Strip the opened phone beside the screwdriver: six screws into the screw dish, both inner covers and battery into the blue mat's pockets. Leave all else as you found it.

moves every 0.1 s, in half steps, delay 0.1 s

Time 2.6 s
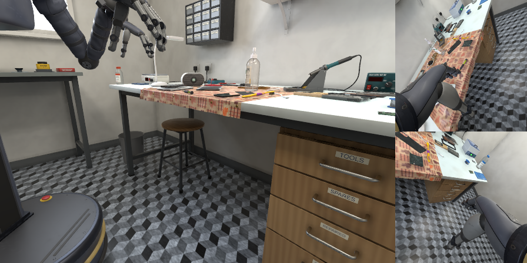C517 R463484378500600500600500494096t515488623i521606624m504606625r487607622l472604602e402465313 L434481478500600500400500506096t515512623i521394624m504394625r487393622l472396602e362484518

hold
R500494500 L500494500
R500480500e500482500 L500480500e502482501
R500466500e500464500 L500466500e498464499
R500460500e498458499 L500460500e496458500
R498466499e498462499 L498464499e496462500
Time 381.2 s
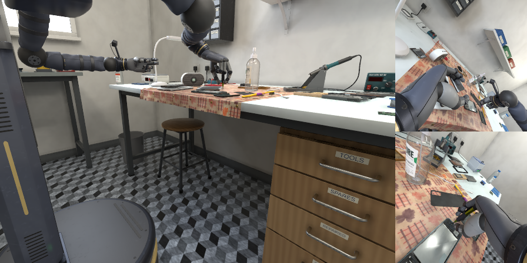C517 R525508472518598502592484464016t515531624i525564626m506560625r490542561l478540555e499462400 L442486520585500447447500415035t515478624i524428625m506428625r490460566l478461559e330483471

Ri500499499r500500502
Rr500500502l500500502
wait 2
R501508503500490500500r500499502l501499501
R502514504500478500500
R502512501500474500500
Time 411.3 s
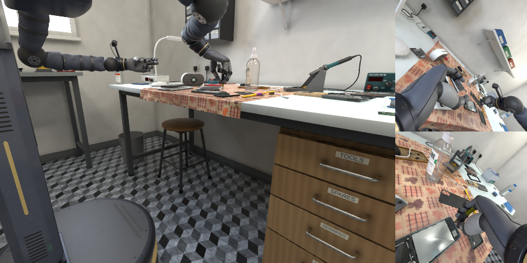C517 R525508472515599505599486491001t515539623i524558625m505553624r490541557l478541552e506458392 L442486520585500447447500415035t515478624i524428625m506428625r490460566l478461559e330483471

R501510498499488502500
R502510497499480502500
R502510497499474502500
R502510497499468502500
R500510496500464500500
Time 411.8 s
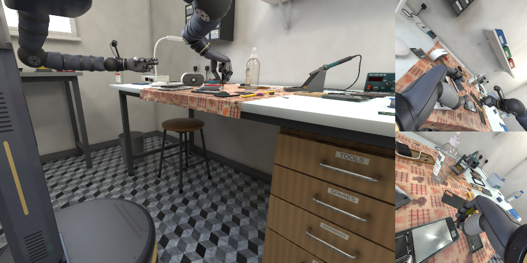C517 R525508472514599507599486505001t515539623i524558626m505553623r490542556l478542551e508457388 L442486520585500447447500415035t515478624i524428625m506428625r490460566l478461559e330483471

R500510496500462500500e520484458
R502510497499460502500
R502510497499460502500
R502510497499460502500t502517494i498487495m501498500r499501499
R502510497499460502500
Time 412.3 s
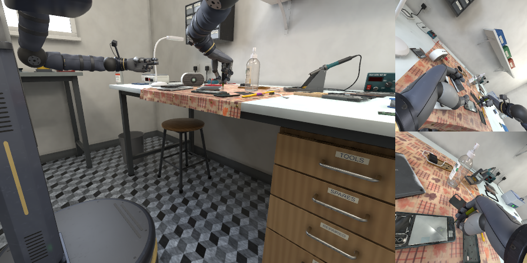C517 R525508472511599511591486540001t515539623i524558626m505553623r490542556l478542551e513453377 L442486520585500447447500415035t515478624i524428625m506428625r490460566l478461559e330483471

R502510497500460500500
R502510497500460500500t502516494e512478470
R502510497499462502500t502514495i496489496m500498499e513476475
R501512498499462502500t501512495i497490496m500499499e511478479
R501512498499460502500t501511496i497491496m499500500
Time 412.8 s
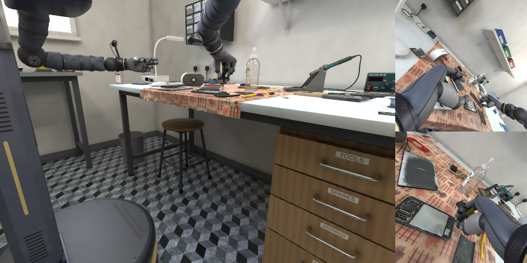C517 R526508471506599514570486570001t515539624i525558626m506554624r489543556l478542551e516447369 L442486520585500447447500415035t515478624i524428625m506428625r490460566l478461559e330483471

R502510497499460502500t501510496m500501500
R502512497499460502500t502513495i497489496m500499500
R504512498499460502500t502516494i497487495m500497499
R502512497499462502500
R501512498499462502500t503517493i497486495m500497499
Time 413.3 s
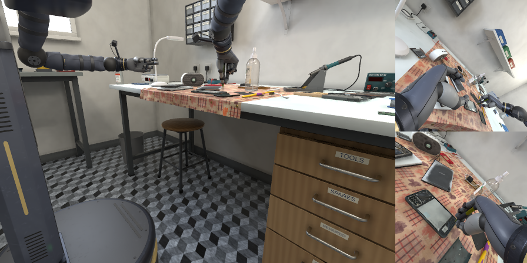C517 R526508471500599515540486591002t515539623i524558625m506554624r489543556l478542551e520439365 L442486520585500447447500415035t515478624i524428625m506428625r490460566l478461559e330483471

R501512498499460502500
R504512498497464501500
R504512498498470499500e503484514
R503512499498470499500e493528500
R504512498499464502500t502515494m500498500e488548497
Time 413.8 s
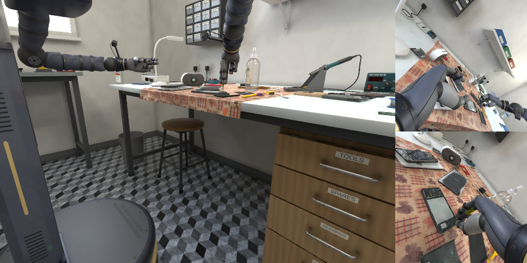C517 R526508471496599514508486599001t515539623i524558626m506553624r489543556l478542551e523428370 L442486520585500447447500415035t515478624i524428625m506428625r490460566l478461559e330483471

R504512498499460502500
R503512499499460502500t502514495i497487496m500499500
R500512500500460500500t502513495i497488495
R500510500500460500500t502512496m501500500
R503512499498462499500t502511496i498489495m501501500
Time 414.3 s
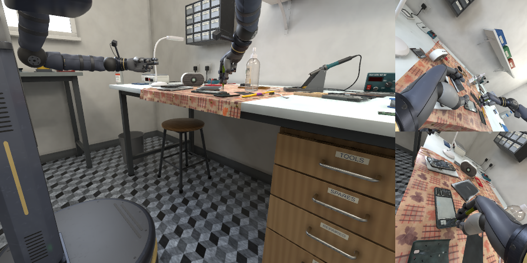C517 R527508471491599512473486595002t515539623i524558626m506553625r489543556l478542551e520439372 L442486520585500447447500415035t515478624i524428625m506428625r490460566l478461559e330483471

R503512499497468501500i498489496
R500510500499474502500t501512496
R498510499500480500500t501514495i497486495m500499500
R498510499498486499500t502515494m500498500
hold
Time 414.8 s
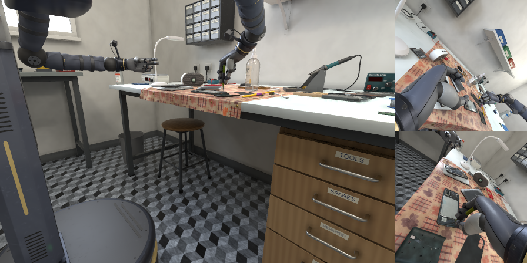C517 R527508472488599510448485584002t515539623i524558626m506554624r489543556l478542551e518442380 L442486520585500447447500415035t515478624i524428625m506428625r490460566l478461559e330483471

Ri497487496m500499500
Rt502513495i497488495
Rt502512496m500501500
Rt502510496i497489495
Ri498489496
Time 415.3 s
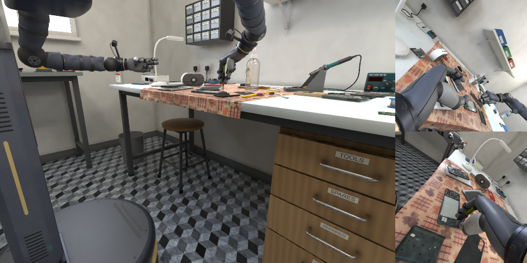C517 R527508472488599509446486583002t515539623i524558626m506554625r489543556l478542551e518442381 L442486520585500447447500415035t515478624i524428625m506428625r490460566l478461559e330483471

Rt502513495i497487495m500499500
Rt502516494i497486495m500498500
Rt502517493i497485494m500498499
hold
hold
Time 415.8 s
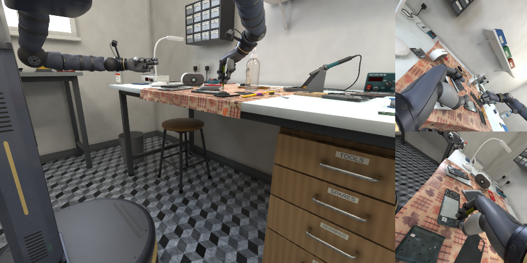C517 R527508472488599509446486583001t515539623i524558626m506553624r489543556l478542551e518442381 L442486520585500447447500415035t515478624i524428625m506428625r490460566l478461559e330483471

Rt503516494m500498500
hold
hold
Rt503515494i496487495
Rt502507498i498494498m500499500
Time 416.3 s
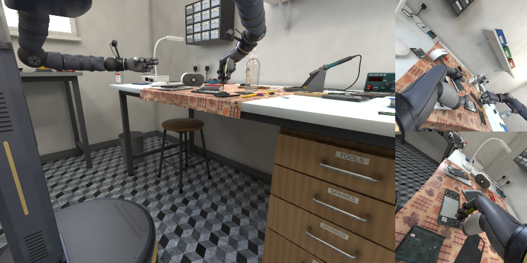C517 R527508472488599509446486583001t515539623i525557625m506554625r489543556l478542551e518442381 L442486520585500447447500415035t515478624i524428625m506428625r490460566l478461559e330483471

Rt500499500i501500500m500501500
Rt500498500i501501500m500502500
Rt500497500i500503500m500504500
Rt500497499i499504499m500505500
Rt500497500
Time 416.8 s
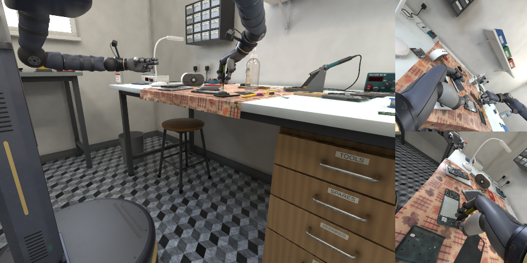C517 R527508472488599509446486583006t515537623i526560626m506555625r489543556l478542551e518442381 L442486520585500447447500415035t515478624i524428625m506428625r490460566l478461559e330483471

Rt500499500i500502500m500503500
Rt500499500m500503500r500499501l500499501
R499512497498520499500t500498501i500500501r500499502l500500503
R499512494498552499500i499499500r500500505l500499504e514486442
R497512491499568502500t500498501m500501501r500499504l501498506e516472434
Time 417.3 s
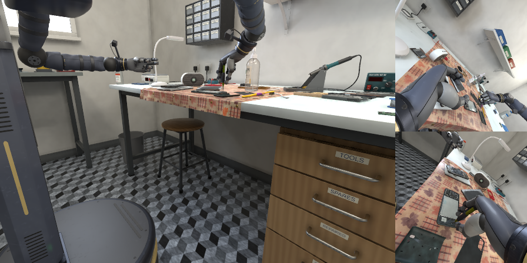C517 R527508472489599509451486586013t515534623i525563626m506561625r490542557l478541552e518441379 L442486520585500447447500415035t515478624i524428625m506428625r490460566l478461559e330483471

R494512494499556502500r500498506
R495512497500538500500r500499504l501500502
R498512499500530500500r500499504l500500502e510466495
R497512498500528500500t501499500
R498512496497528501500
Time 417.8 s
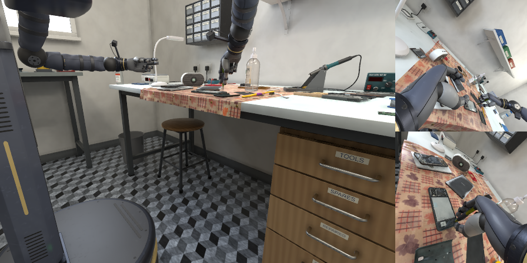C517 R527508472494599514495486599015t514532624i524562625m506562626r490540564l478540558e522432370 L442486520585500447447500415035t515478624i524428625m506428625r490460566l478461559e330483471

R496512495497528501500r500500501l501499501e503482502
R493512496499530502500e495524485
R495512497499536502500e485560471
R499512497497542501500
R499512497498546499500
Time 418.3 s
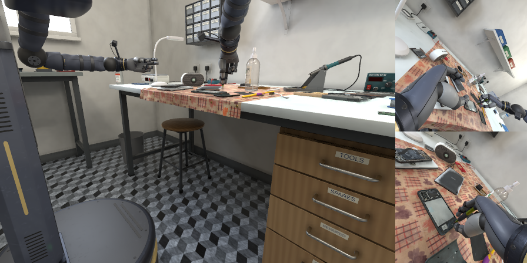C517 R526508471497599515523486596016t515531624i524562625m506562626r490540566l479539560e522433367 L442486520585500447447500415035t515478624i524428625m506428625r490460566l478461559e330483471

R498512499498546499500
R497512501500562500500
R494512501500584500500
R494512501497596501500
R495512504497600501500
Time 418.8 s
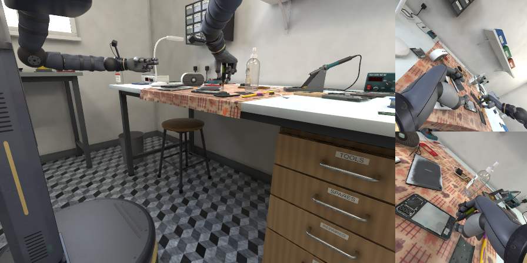C517 R525508472506599514571486569016t515531624i524562625m506562626r490540566l479539560e515449368 L442486519585500447447500415035t515478624i524428625m506428625r490460566l478461559e330483471

R497512505498600499500
R497510505498596499500e453536603
R494510501497566501500e467518574
R496510500497526501500
hold
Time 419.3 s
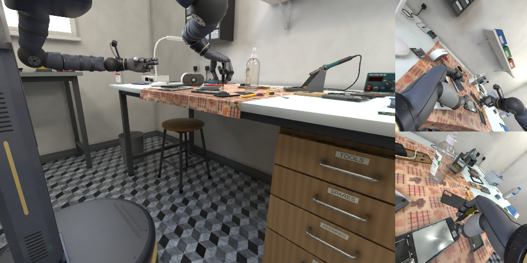C517 R525508473514599505599486494016t515531624i524562625m506562626r490540566l479539560e505460391 L442486520585500447447500415035t515478624i524428625m506428625r490460566l478461559e330483471

hold
hold
hold
hold
hold
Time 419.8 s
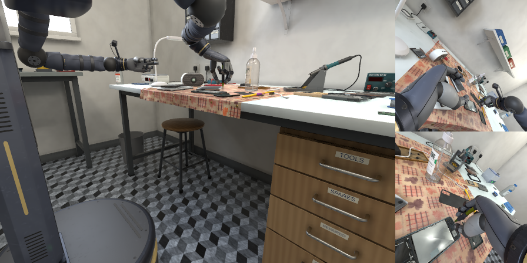C517 R525508472514599505599486492016t515531624i524562625m506562626r490540566l479539560e504460392 L442486520585500447447500415035t515478624i524428625m506428625r490460566l478461559e330483471

hold
Rt500505500i500495500m501495500
hold
Ri500494500m500495500
Rt500500499i499498499m500499499
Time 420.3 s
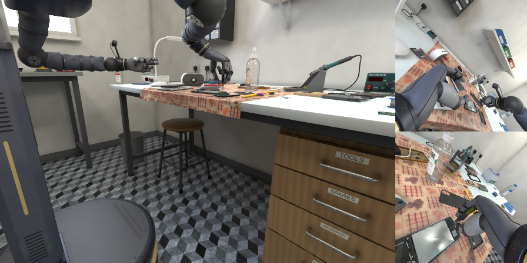C517 R525508472515599505599486492010t515534624i524560626m507559626r490540566l479539560e504460392 L442486520585500447447500415035t515478624i524428625m506428625r490460566l478461559e330483471

Rt500504498i499496498m500497498r500500499l500500499
Rt501511496i498493497m500494497r500500497l500500497
Rt502517494i498490496m499491496l501500497
Ri498490496r500500497l501501497
R500510500499496502500i498489496r500500497l501501497
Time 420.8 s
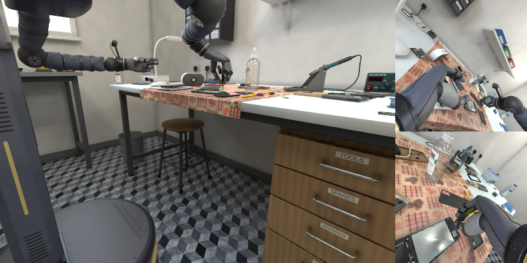C517 R525508472515599505599486492004t516539623i524559625m506556625r490540563l479539557e504460392 L442486520585500447447500415035t515478624i524428625m506428625r490460566l478461559e330483471

R500510500499492502500t501515494
R501510498499484502500i497488496m500497499r500500497l500500498
R501510498500474500500r500501497l500500498
R502510497500466500500
R502510497499460502500t503515494r500501498l500501498
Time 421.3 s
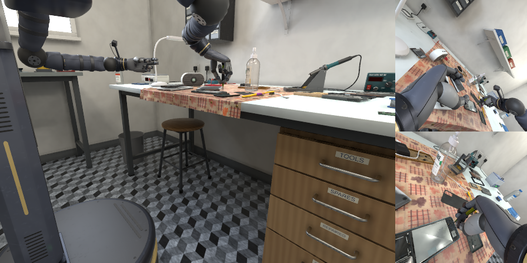C517 R525508472514599506599486504001t515539623i524558625m506552623r490540559l479540554e506459388 L442486520585500447447500415035t515478624i524428625m506428625r490460566l478461559e330483471

R502510497499456502500
R502510497499454502500e521480452
R502510497499454502500t502516494m500498499r500501499l500501499e520476454
R502510497500454500500e518478454
R502510497500454500500e515480458
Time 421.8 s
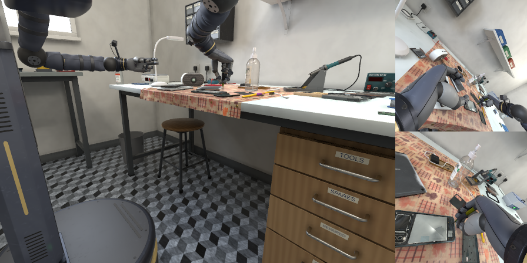C517 R525508472510599511589486543001t515539623i524558625m506552623r490541557l478541552e512454376 L442486520585500447447500415035t515478624i524428625m506428625r490460566l478461559e330483471

R502510497499456502500r500501499e515478462
R502510497499456502500e514476466
R504510498499454502500e514474471
R504510498499454502500e512472477
R502512497499454502500e513470484
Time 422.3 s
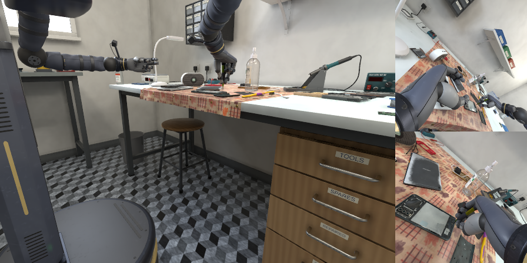C517 R525508472505599514564486576001t515540623i524558626m506552623r490542556l478542551e516447367 L442486520585500447447500415035t515478624i524428625m506428625r490460566l478461559e330483471

R502512497499454502500e515464491
R504512498499456502500t503515494i497487495r499501500e516458501
R503512499499458502500
R502512497499460502500
R504512498499462502500e510470518
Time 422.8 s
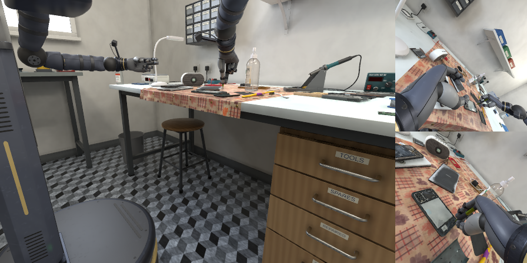C517 R526508471499599515527486595001t515540623i524558626m506552623r490543556l478542551e520436366 L442486519585500447447500415035t515478624i524428625m506428625r490460566l478461559e330483471

R504512498500464500500e503492514
R504512498500464500500m500499500e498510511
R503512499497462501500e490532508
R503512499497458501500e487542516
R503512499500456500500e489532521
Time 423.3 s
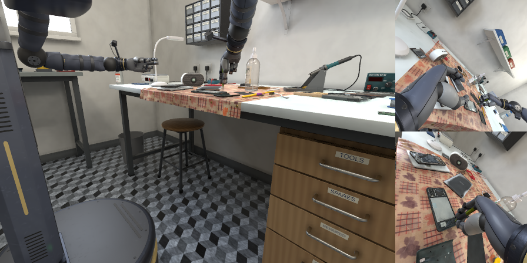C517 R527508471494599513493486599001t515540623i524558626m505553624r490543556l478542551e521435369 L442486520585500447447500415035t515478624i524428625m506428625r490460566l478461559e330483471

R503512499500454500500
R502512501499458502500
R502512501499462502500
R500512500498470499500
R500512500498478499500
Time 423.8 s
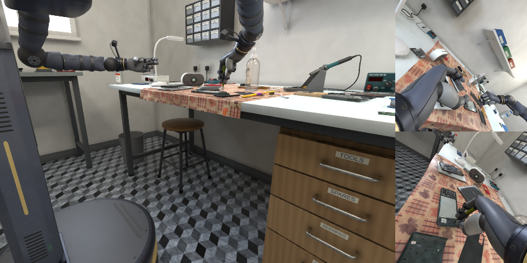C517 R527508472488599510456486588001t515540623i524558626m505553624r490543556l478542551e518441377 L442486520585500447447500415035t515478624i524428625m506428625r490460566l478461559e330483471

R500510500500486500500t501508498i498493498m500499500
Rt501500500i500499500m500499500
Rt500499500i500502500m500502500
R499512497498498499500t500498500i500503500m500504500
Rt500497499i500504499m500505500
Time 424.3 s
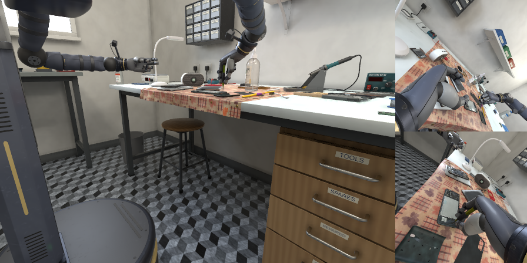C517 R527508472488599509446486583003t515538623i525560626m505553624r490543556l478542551e517442381 L442486520585500447447500415035t515478624i524428625m506428625r490460566l478461559e330483471

Rt500497500
Rt500498500m500503501
hold
R498512499497518501500
R498512496497550501500t500499500i499499500m500502500r500499502l500499501
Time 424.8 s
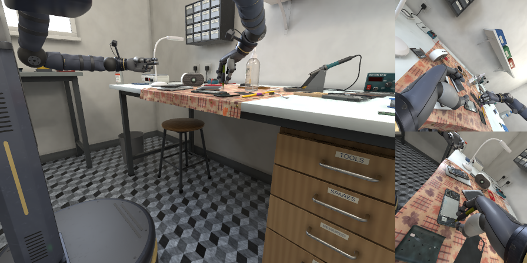C517 R527508472488599509446486583011t515535623i525564625m505558624r490543556l478542551e517442381 L442486520585500447447500415035t515478624i524428625m506428625r490460566l478461559e330483471

R497512493498568499500t500498500m501503500r500500504l500499503e514476433
R495512492500556500500t500497501r500499504e513470454
R496512495502538501500m501502501r501497504l501499506e511468479
R497512498500532500500r501498504l501499504
R497512498497530501500r500499505l501499504
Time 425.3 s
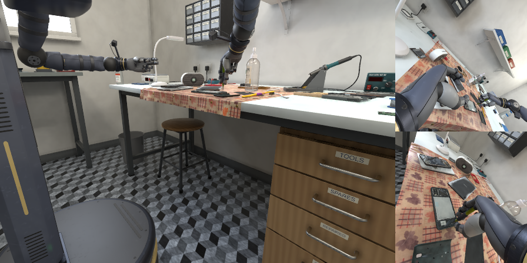C517 R527508471493599514489486598015t515532624i524563625m506561625r490541561l478540555e521435370 L442486519585500447447500415035t515478624i524428625m506428625r490460566l478461559e330483471

R496512495497530501500
R496512495499530502500e503488499
R494512498499532502500r500500501l500500501e494530484
R497512498497538501500e484562473
R498512496498542499500m500501500e479572474
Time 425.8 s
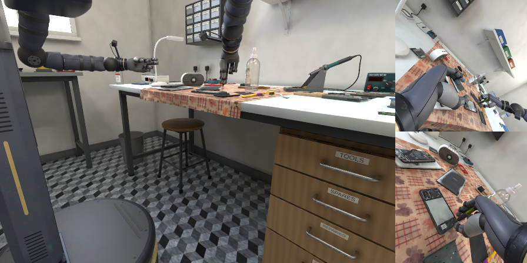C517 R526508472497599515518486597015t515532624i524563625m507562625r490540565l479539559e522431368 L442486520585500447447500415035t515478624i524428625m506428625r490460566l478461559e330483471

R499512497500544500500e478562486
R499512497500546500500
R497512501497564501500
R494512501497586501500
R493512503498596499500e465562565
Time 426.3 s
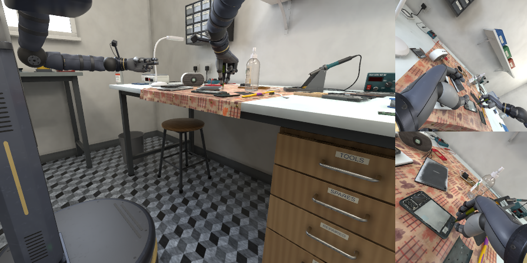C517 R526508471503599515559486579016t515532624i524563625m507563625r490540566l478539560e517446366 L442486519585500447447500415035t515478624i524428625m506428625r490460566l478461559e330483471

R495512504498600499500e463552588
R497512505500600500500e455546599
R497512505497594501500e449536601
R496510502497562501500e464520570
R496510500
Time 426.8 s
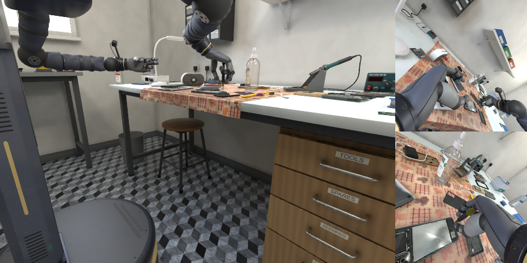C517 R525508472513599507599486502016t515532624i524563625m507563625r490540566l478539560e506459388 L442486520585500447447500415035t515478624i524428625m506428625r490460566l478461559e330483471

hold
hold
hold
hold
hold
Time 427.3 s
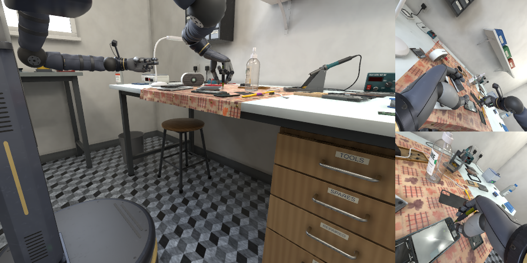C517 R525508472514599505599486492016t515532624i524563625m507563625r490540566l478539560e504460392 L442486519585500447447500415035t515478624i524428625m506428625r490460566l478461559e330483471

hold
hold
Rt500504500i500496500m500495500
hold
Rt500504500i500496500m500494500
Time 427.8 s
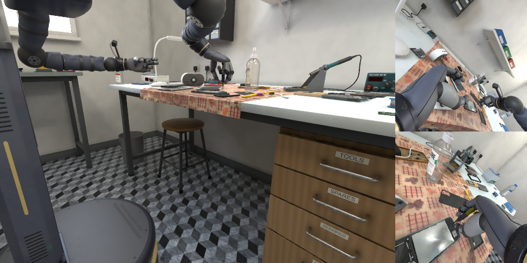C517 R525508472514599505599486492014t515532624i524562625m507562626r490540566l478539560e504460392 L442486520585500447447500415035t515478624i524428625m506428625r490460566l478461559e330483471

Ri499500500m500499500
Rt501503499i499498499m500497498
Rt501510496i499494498m499494497r500500497l501500498
Rt502517493i499491496m499491495
Ri499491497m499492496r500500497l501500497
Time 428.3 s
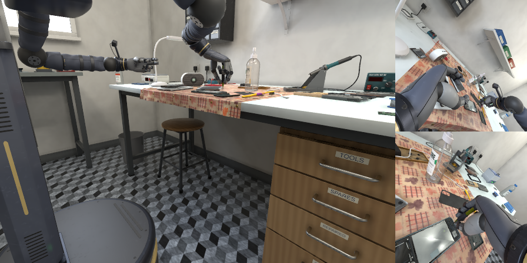C517 R525508472515599505599486492005t515538623i524559625m506556625r490540564l479539559e504460392 L442486520585500447447500415035t515478624i524428625m506428625r490460566l478461559e330483471

R498510499499498502500t502516494i498491497m500494497r500500497l501500497
R500510500499492502500m500495498
R501510498499482502500i498490496r500500497l500500498
R501510498499474502500t501516494r500500497l500500498
R500510496500466500500
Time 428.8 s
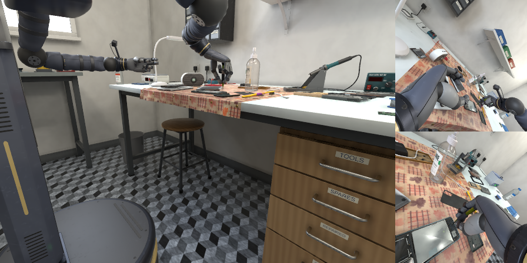C517 R525508472514599506599486501003t515539623i524559625m506554624r490540560l479539555e505460390 L442486520585500447447500415035t515478624i524428625m506428625r490460566l478461559e330483471

R500510496500460500500i498490497r500501498l500501498
R502510497499456502500
R502510497499454502500e520480454
R502510497499454502500r500501499l500501499e520478454
R502510497500454500500e518480457
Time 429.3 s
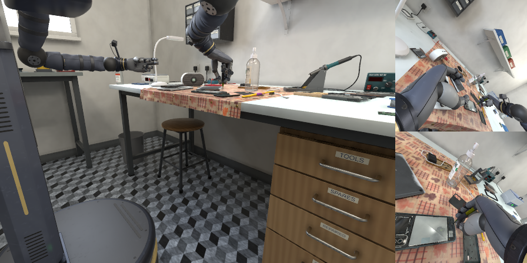C517 R525508472511599511591486539003t515539623i524558625m506554624r490541558l479540552e510456378 L442486520585500447447500415035t515478624i524428625m506428625r490460566l478461559e330483471

R502510497500456500500e517478459
R502510497499456502500i498490496m500496499r499501499l500501499
R502510497499454502500
R503510495499454502500
R503512495499454502500
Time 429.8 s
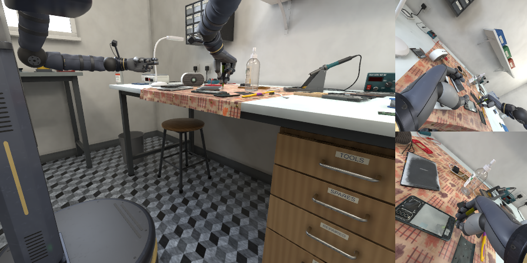C517 R525508472505599514567486573003t515539623i524558625m506554624r490542556l478542551e515450368 L442486520585500447447500415035t515478624i524428625m506428625r490460566l478461559e330483471

R504512498499454502500t501517494i498488496m500495498r500501499
R502512497499454502500
R502512497499456502500e518456502
R501512498499458502500
R502512497499460502500
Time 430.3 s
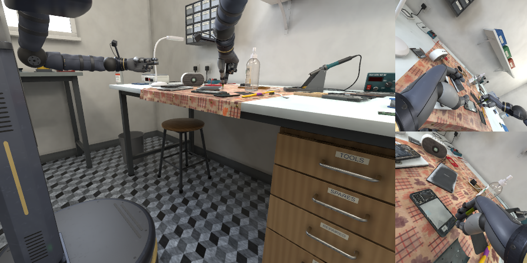C517 R526508471499599515531486594002t515539624i525558625m506554625r490543556l478542551e519440365 L442486519585500447447500415035t515478624i524428625m506428625r490460566l478461559e330483471

R504512498497462501500t502515494i497490496m500496498e510466518
R504512498498464499500e502494516
R504512498500464500500t501514495m500497499
R503512499499460502500
R503512499497456501500t500515494i497488495
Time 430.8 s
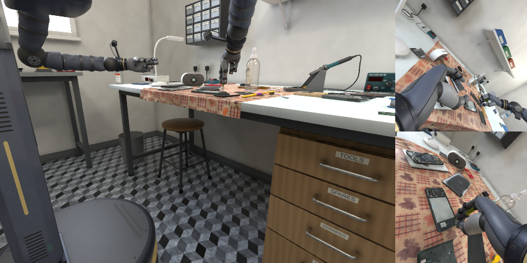C517 R527508471494599514497486599002t516539624i524559625m506554624r490543556l478542551e521434368 L441486520585500447447500415035t515478624i524428625m506428625r490460566l478461559e330483471

R503512499498454499500
R502512501500454500500
R503512499499458502500
R503512499499464502500
R500512500500470500500t500516493i498487495
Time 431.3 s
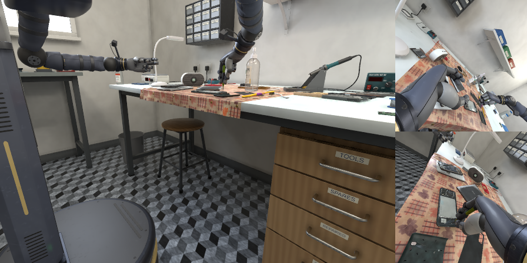C517 R527508472489599510458486590002t516539624i523559625m506553624r490543556l478542551e518441376 L442486520585500447447500415035t515478624i524428625m506428625r490460566l478461559e330483471

R500510500498478499500
R500510500498486499500t500508498i499494498m500499500
Rt500499500i499500500m500501500
Rt500498500i499502500m500502500
Rt500497500i500503500m500503500
